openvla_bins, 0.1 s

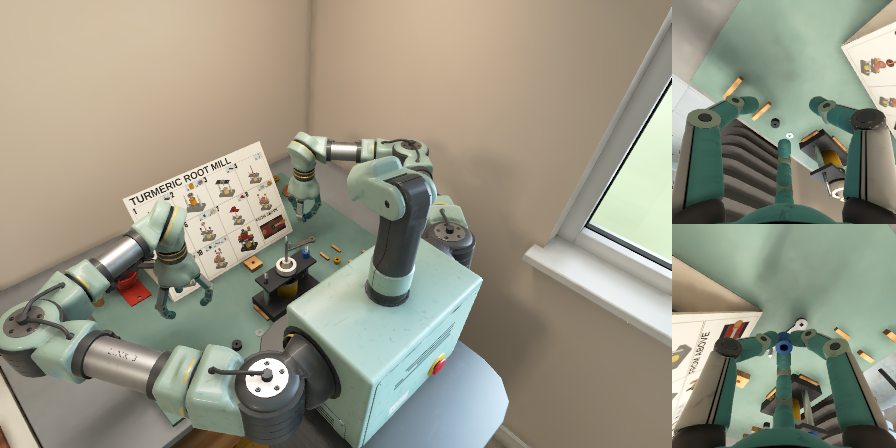R -99 -25 1349, -6 74 67, 76 47 -45, 14, tips 0 -15 146, 13 7 146, -13 7 146. L -345 174 1009, -7 74 66, -53 -59 61, 66, tips 0 41 146, 35 -20 146, -36 -20 147. Base. Camera 986, 6 -74 -67

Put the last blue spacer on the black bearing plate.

128 128 128 128 128 128 0 128 128 128 128 128 128 128 128 128 128 128 128 128 128 128 118 128 128 128 128 128 128 128 128 128 125 137 122
